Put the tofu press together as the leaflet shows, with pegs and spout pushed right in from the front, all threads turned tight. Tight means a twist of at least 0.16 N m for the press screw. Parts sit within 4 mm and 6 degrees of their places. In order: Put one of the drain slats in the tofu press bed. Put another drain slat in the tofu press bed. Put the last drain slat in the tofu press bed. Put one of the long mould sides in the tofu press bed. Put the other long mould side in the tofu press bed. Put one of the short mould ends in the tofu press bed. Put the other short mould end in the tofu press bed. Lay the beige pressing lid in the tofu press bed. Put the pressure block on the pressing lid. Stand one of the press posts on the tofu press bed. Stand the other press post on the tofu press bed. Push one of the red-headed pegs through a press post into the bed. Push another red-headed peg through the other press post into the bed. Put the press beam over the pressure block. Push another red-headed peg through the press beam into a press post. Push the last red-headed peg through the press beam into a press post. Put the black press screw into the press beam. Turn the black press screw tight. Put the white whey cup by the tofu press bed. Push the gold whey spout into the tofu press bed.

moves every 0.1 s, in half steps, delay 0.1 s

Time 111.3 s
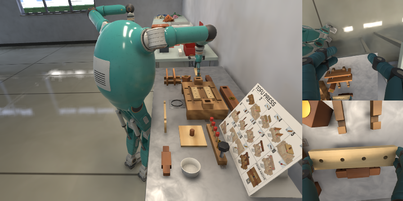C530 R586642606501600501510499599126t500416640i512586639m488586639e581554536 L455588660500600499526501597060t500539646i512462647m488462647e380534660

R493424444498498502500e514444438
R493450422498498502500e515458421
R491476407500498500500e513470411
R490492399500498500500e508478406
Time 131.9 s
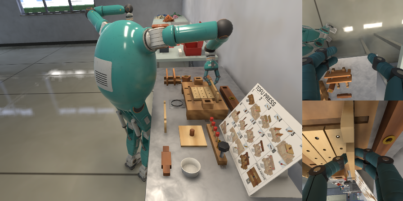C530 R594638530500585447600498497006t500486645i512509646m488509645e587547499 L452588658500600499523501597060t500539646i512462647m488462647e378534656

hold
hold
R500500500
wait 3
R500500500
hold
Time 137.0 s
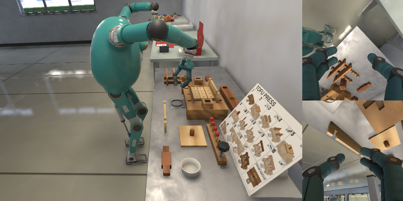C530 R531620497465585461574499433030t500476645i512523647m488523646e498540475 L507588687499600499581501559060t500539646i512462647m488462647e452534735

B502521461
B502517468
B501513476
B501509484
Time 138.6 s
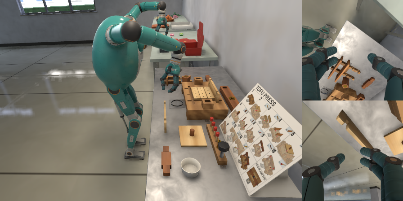C530 R516626490473593476582509444030t500476645i512523647m488523646e469539472 L519588687499600499588501548060t500539646i512462647m488462647e468534741

R488530460529454483500
R488530460525454482500
R490532462523456482500
R491538466521460481500
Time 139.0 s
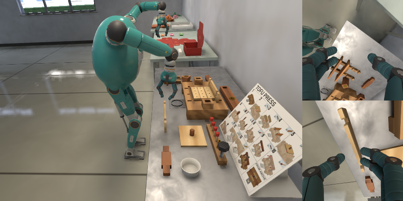C530 R514633481491599491597507477030t500476645i512523647m488523646e455537469 L519588687499600499588501548060t500539646i512462647m488462647e468534741

R494544477514472486500
R498546488507484493500
R501530496503492496500
hold
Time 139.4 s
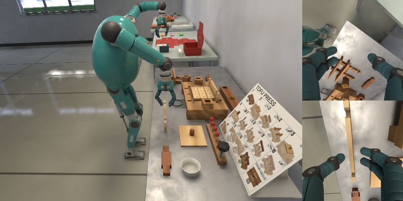C530 R513643477499600500600501496030t500476645i512523647m488523646e454539469 L519588687499600499588501548060t500539646i512462647m488462647e468534741

hold
hold
R492522501
R488544500
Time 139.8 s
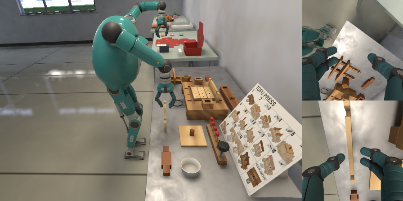C530 R513643477500600500600500496030t500476645i512523647m488523646e454539469 L519588687499600499588501548060t500539646i512462647m488462647e468534741

R492558501
R498558502
R500550500
R500534500
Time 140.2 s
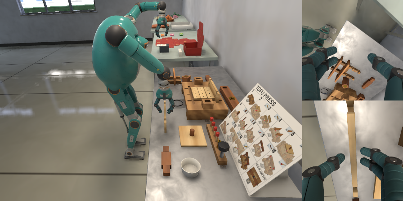C530 R511656477500600500600500497030t500476645i512523647m488523646e459544469 L519588687499600499588501548060t500539646i512462647m488462647e468534741

R500518500
hold
hold
Rt500504500i500495500m500496500
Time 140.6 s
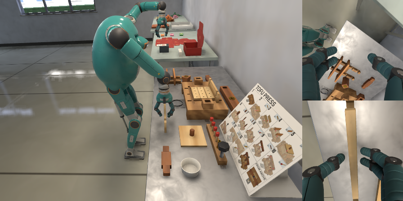C530 R511659477500600500600500496030t500476645i512523647m488523646e461545469 L519588687499600499588501548060t500539646i512462647m488462647e468534741

Rt500505500m500495500
Rt500505500i500494500
Rt500505500i500494500m500495500
Rt500505500i500494500m500495500
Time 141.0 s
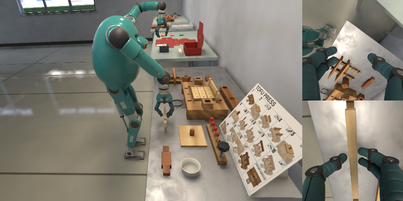C530 R511659477500600500600500496018t500482645i512517647m488518646e461545469 L519588687499600499588501548060t500539646i512462647m488462647e468534741

Rt500505500i500494500m500495500
Rt500505500i500494500m500495500
Rt500505500i500494500m500495500
Rt500500499i500499499m500495500
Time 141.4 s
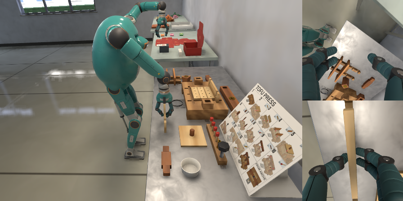C530 R511659477500600500600500496009t500486646i512512648m488512647e461545469 L519588687499600499588501548060t500539646i512462647m488462647e468534741

Rt500506498i500495498m500497499
Rt500515493i500488494m500491495
Rt500523488i500483492m500485492
Rt500523488i500481491m500483492
hold
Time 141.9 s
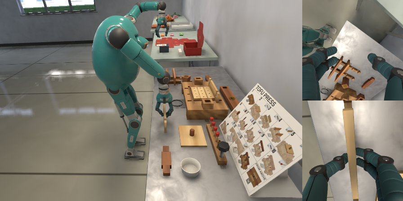C530 R511659477500600500600500497006t500488645i512511647m488511646e461545469 L519588687499600499588501548060t500539646i512462647m488462647e468534741

hold
R500478500
R503454505
R519438519
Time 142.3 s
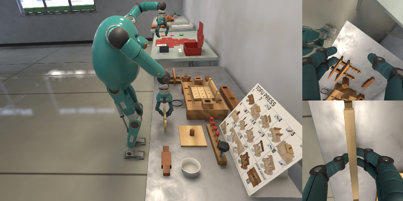C530 R511656477500600500600500496006t500488645i512511647m488511646e458543469 L519588687499600500588501548060t500539646i512462647m488462647e468534741

R535434536
R551436549e523486506
R560444557500500502500
R564452563
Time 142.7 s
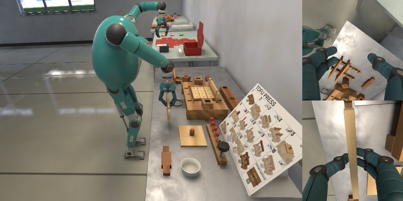C530 R520642486500600500600500496006t500488645i512511647m488511646e462540470 L519588687499600500588501548060t500539646i512462647m488462647e468534741

R566460566
R568470568
R571478571
R573482571
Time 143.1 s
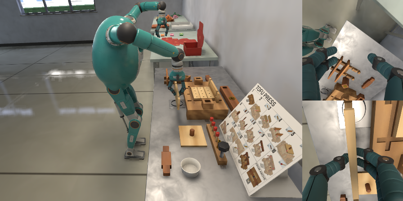C530 R535634500500600500600500496006t500488645i512511647m488511646e476542474 L519588687499600500588501548060t500539646i512462647m488462647e468534741

R571484571
R569488570e574506543
R566494566e569506546
R551508547e553512537
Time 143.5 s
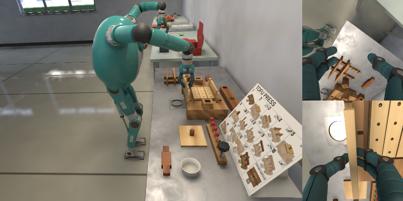C530 R551631516500600500600500496006t500488645i512511647m488511646e492544483 L519588687499600500588501548060t500539646i512462647m488462647e468534741

R532522530e534516526
R512518512
R504504503
hold
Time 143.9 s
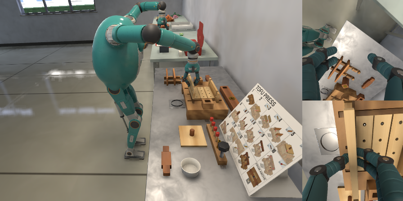C530 R557634521500600499600500496006t500488645i512511647m488511646e497546487 L519588687499600500588501548060t500539646i512462647m488462647e468534741

hold
R500500500502500500500
R502504500502502502500
R504508501501502504500
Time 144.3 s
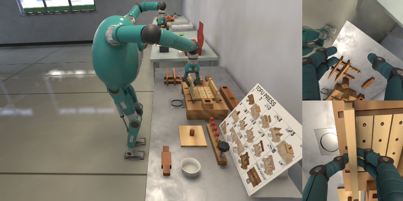C530 R557635522499600500600501495006t500488645i512511647m488511646e497546487 L519588687499600499588501548060t500539646i512462647m488462647e468534741

R506510501501502504500
R506508499499502504500
R506508499499502504500
R504510501
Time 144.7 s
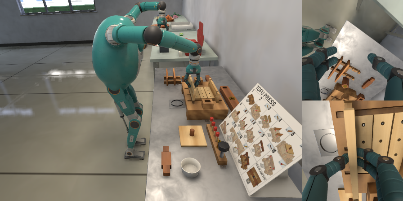C530 R558637522496600500600504494006t500488645i512511647m488511646e500548489 L519588687499600500588501548060t500539646i512462647m488462647e468534741

R502512500500500502500
R500512500500500502500
R500510500502500502500
R502510500502500502500
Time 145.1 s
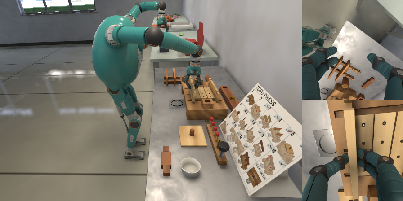C530 R558639522494600501600506494006t500488645i512511647m488511646e501550490 L519588687499600499588501548060t500539646i512462647m488462647e468534741

R502510500500500502500
R502508500500500502500
R504506499
R502506498498500498500
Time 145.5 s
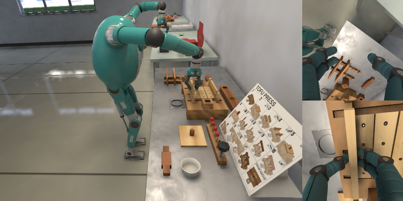C530 R559641522493600501600507494006t500488645i512511647m488511646e502551491 L519588687499600499588501548060t500539646i512462647m488462647e468534741

R496506499500500490500
R492506501499500484500
R490508500499500484500
R494506501500500488500
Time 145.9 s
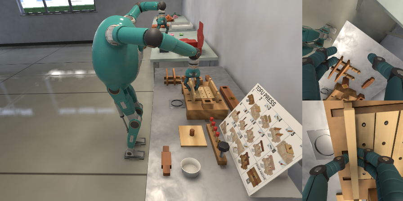C530 R558643522503600500600497494006t500488645i512511647m488511646e498550488 L519588687499600499588501548060t500539646i512462647m488462647e468534741

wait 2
Rt500520490i500483492
Rt500510496i500491497m500492497
R500502500t500499500i500500501m500500501
Rt500498500i500502500m500502500
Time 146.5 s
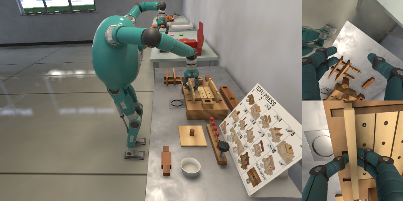C530 R558643522505600500600495494007t500487645i512511647m488512646e497550487 L519588687499600499588501548060t500539646i512462647m488462647e468534741

R500502500t500498500i500503500m500503500
Rt500497499i500504499m500504499
Rt500494500i500507500m500506500
Ri500506500
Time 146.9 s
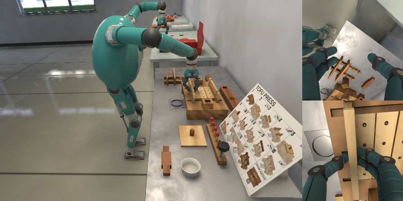C530 R558643522505600500600495494014t500484645i512515647m488515646e497550487 L519588687499600499588501548060t500539646i512462647m488462647e468534741

hold
R500496500m500502500
R500478500
R500456502
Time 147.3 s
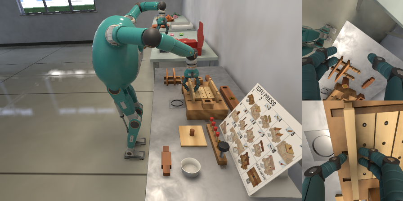C530 R558642522505600500600495494023t500479645i512520647m488520647e497549486 L519588687499600499588501548060t500539646i512462647m488462647e468534741

R497438506500494500500e489464494
R493432517498484500500t500497500i500503500m500503500
R486454538498462500500
R478478561498440500500
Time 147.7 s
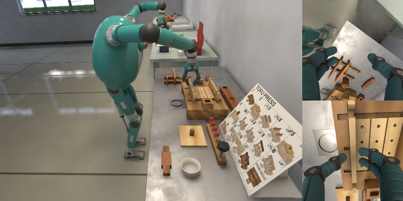C530 R557629524505600500600495503026t500478645i512521647m488521647e495543486 L519588687499600499588501548060t500539646i512462647m488462647e468534741

R471496576496426501500
R470500584496420501500e528496527
R469500586496418501500e531496532
R470500584496418501500e533500534
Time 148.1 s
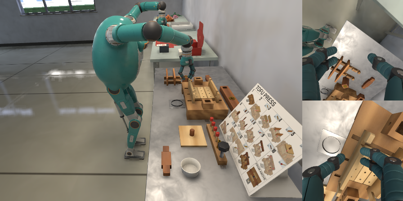C530 R551628542504600500582496557029t500476645i512523647m488523647e501542491 L519588687499600500588501548060t500539646i512462647m488462647e468534741

R468502584498418502500e535504536
R468500584498418502500e536502540
R468500584498418500500e537502545
R470500584498418500500e537504549
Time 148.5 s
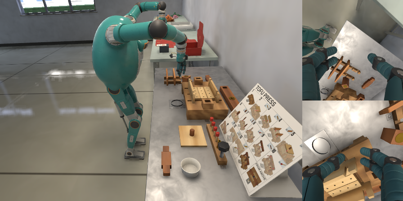C530 R544628560503600500533499595029t500476645i512523647m488523647e509543500 L519588687499600500588501548060t500539646i512462647m488462647e468534741

R470500584498420502500e536506555
R470500584500418502500e535504559
R470506584500418502500
R468510582500418502500
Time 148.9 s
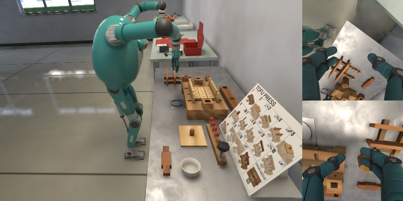C530 R537628579502600500471501596029t500476645i512523647m488523647e517544513 L519588687499600500588501548060t500539646i512462647m488462647e468534741

R470510582500418500500
R470514582500418500500
R470518582500418500500e524514577
R470520580500420500500e519514578
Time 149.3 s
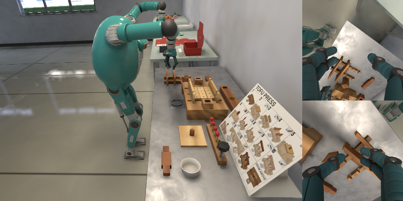C530 R530631598501600500420501560029t500476645i512523647m488523647e523548529 L519588687499600500588501548060t500539646i512462647m488462647e468534741

R473526577500424500500e514520575
R474530569502430500500e509524568
R482538546502454500500
R492542523500478500500
